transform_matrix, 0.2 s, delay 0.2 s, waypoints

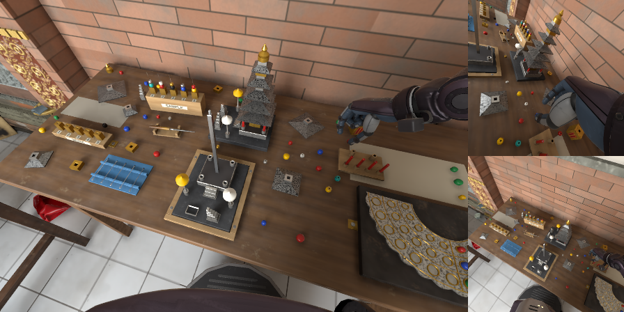R 450 -210 961, -9 12 -99, 84 54 -1, 11, tips 12 23 104, 13 56 105, 5 36 62, -8 34 55, -18 33 50. Base. Head 7 56. Camera 121 5 1323, 56 7 -83, 11 -99 0
matrix: -0.534 0.840 -0.093 0.450 0.831 0.542 0.121 -0.210 0.152 -0.012 -0.988 0.961; gripper: 0.011; thumb: 0.012 0.023 0.104; index: 0.013 0.056 0.105; middle: 0.005 0.036 0.062; ring: -0.008 0.034 0.055; little: -0.018 0.033 0.050
base: 0.000 0.000 0.000
head: 0.114 0.974

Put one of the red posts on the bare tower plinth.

matrix: -0.506 0.859 -0.081 0.468 0.848 0.513 0.134 -0.257 0.157 -0.001 -0.988 0.934; thumb: 0.013 0.023 0.104; middle: 0.005 0.036 0.063; ring: -0.008 0.034 0.056
base: 0.000 0.001 0.001
head: 0.112 0.974
